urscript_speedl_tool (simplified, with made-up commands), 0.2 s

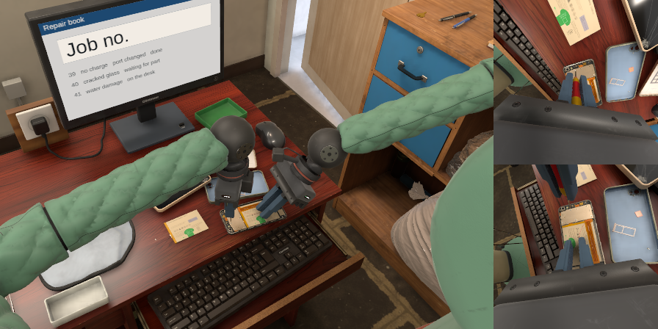R 72 803 646, -63 74 -25, -38 0 93, 13. L -5 765 617, 0 100 0, 16 0 99, 13. Base. Camera 824, 3 71 70, 100 -4 0

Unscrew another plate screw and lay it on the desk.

right: speedl(in_tool([0.000, 0.000, 0.000, 0.00, 0.00, 0.00]), a=5)
right: rq_move(225)
left: speedl(in_tool([-0.003, 0.001, 0.002, 0.02, 0.00, 2.17]), a=5)
left: rq_move(255)
set_base([0.000, 0.000, 0.00])
